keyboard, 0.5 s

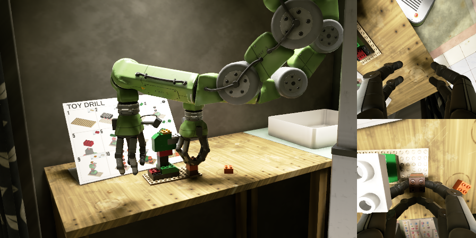R 38 365 1067, -3 100 6, 92 1 38, 27, tips 19 -20 146, 18 23 146, -18 6 142, -18 -6 142. L -143 306 877, 0 100 0, -14 0 -99, 57, tips 18 37 147, 18 -37 147, -18 -37 146, -18 36 146. Base. Camera 427, -1 20 98, 100 4 0

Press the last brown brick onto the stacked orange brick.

R> z24 thumb 0 -14 1 index 0 15 1 middle 0 24 5 ring 0 -24 5
